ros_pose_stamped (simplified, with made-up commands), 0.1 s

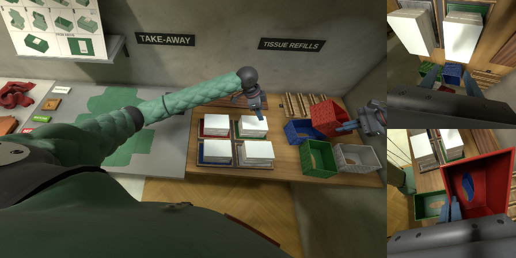R 687 -453 205, 1 56 -83, 98 15 11, 2. L 695 -133 178, -3 -54 -84, 99 8 -9, 58. Base. Camera 130 15 826, 50 16 -85, 30 -95 -1
right_pose: {position: {x: 0.6873, y: -0.4532, z: 0.2045}, orientation: {x: -0.612, y: -0.735, z: -0.228, w: 0.184}}
right_gripper: {position: 0.0024}
left_pose: {position: {x: 0.6949, y: -0.1329, z: 0.1776}, orientation: {x: 0.641, y: 0.714, z: -0.221, w: 0.175}}
left_gripper: {position: 0.0577}
base: {forward: 0.0000, left: 0.0000, turn_left: 0.000}

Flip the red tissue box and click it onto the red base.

right_pose: {position: {x: 0.6676, y: -0.4203, z: 0.2106}, orientation: {x: -0.611, y: -0.698, z: -0.291, w: 0.235}}
right_gripper: {position: 0.0000}
left_pose: {position: {x: 0.6940, y: -0.1318, z: 0.1949}, orientation: {x: 0.637, y: 0.681, z: -0.281, w: 0.228}}
base: {forward: 0.0000, left: 0.0001, turn_left: 0.000}
